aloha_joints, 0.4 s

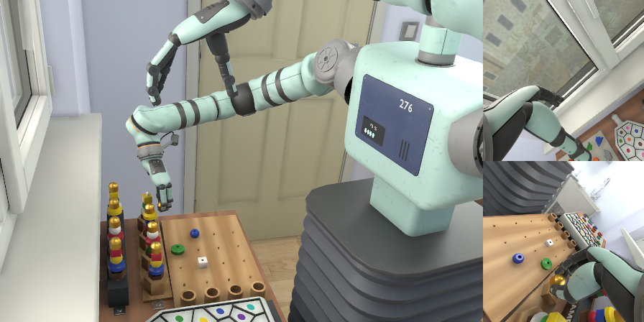R joints 28 56 -26 81 127 -97 -54, 432 -325 106, 0 0 -100, -7 100 0, 14, tips 13 26 104, 20 52 105, 5 53 105. L joints 124 57 -83 100 121 -98 100, 482 82 530, 0 0 -100, -100 0 0, 81, tips 13 10 103, 18 -89 104, 3 -90 105. Torso joints 312. Base. Camera 637 590 705, -36 -82 -45, -93 37 8
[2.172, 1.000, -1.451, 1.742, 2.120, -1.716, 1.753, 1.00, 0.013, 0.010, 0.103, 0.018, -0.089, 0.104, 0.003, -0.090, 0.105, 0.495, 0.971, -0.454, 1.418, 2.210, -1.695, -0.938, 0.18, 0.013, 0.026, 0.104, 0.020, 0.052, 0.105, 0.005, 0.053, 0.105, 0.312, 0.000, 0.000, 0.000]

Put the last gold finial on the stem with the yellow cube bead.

[2.173, 1.001, -1.451, 1.745, 2.121, -1.717, 1.754, 1.00, 0.013, 0.010, 0.103, 0.018, -0.089, 0.104, 0.003, -0.090, 0.105, 0.795, 0.937, -0.617, 1.080, 2.529, -2.243, -1.179, 0.01, 0.013, 0.039, 0.100, 0.019, 0.047, 0.104, 0.005, 0.045, 0.102, 0.312, 0.000, 0.000, 0.000]
